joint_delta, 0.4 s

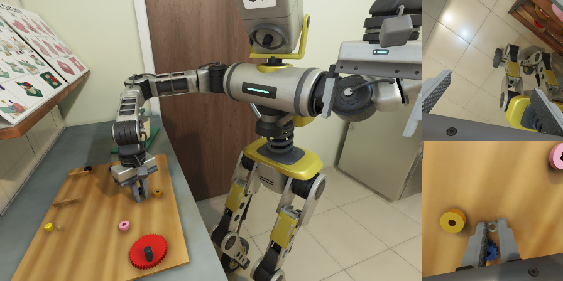R joints 86 39 -98 99 -95 80 -33, 447 -154 20, 0 0 -100, 100 9 0, 16. L joints 28 120 18 134 -36 101 -133, 195 281 309, 0 0 -100, 0 -100 0, 110. Torso joints 388. Base. Camera 613 359 441, -59 -67 -44, -74 67 -3

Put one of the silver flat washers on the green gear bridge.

R517511510512516519498497 L501500500500501501500500
